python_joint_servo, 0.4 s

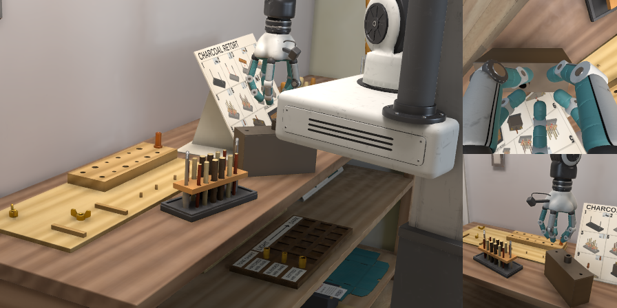R joints 29 28 111 1 41 -36, 497 -236 194, 0 1 -100, 99 11 0, 38, tips 0 -27 146, 26 -9 147, 16 22 146, -16 22 146, -26 -8 147. Torso joints 745. Base. Camera -531 1188 580, 60 -75 -29, -77 -64 6
arm.servo_j([0.502, 0.489, 1.935, 0.015, 0.718, -0.623])
arm.gripper.move(0.038)
arm.move_thumb(0.000, -0.027, 0.146)
arm.move_index(0.026, -0.009, 0.147)
arm.move_middle(0.016, 0.022, 0.146)
arm.move_ring(-0.016, 0.022, 0.146)
arm.move_little(-0.026, -0.008, 0.147)
torso.move(0.745)
base.move(0.000, 0.000, 0.000)

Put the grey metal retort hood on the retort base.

arm.servo_j([0.560, 0.585, 1.826, 0.006, 0.726, -0.641])
arm.gripper.move(0.039)
arm.move_thumb(0.000, -0.026, 0.147)
arm.move_middle(0.016, 0.023, 0.146)
arm.move_little(-0.026, -0.009, 0.147)
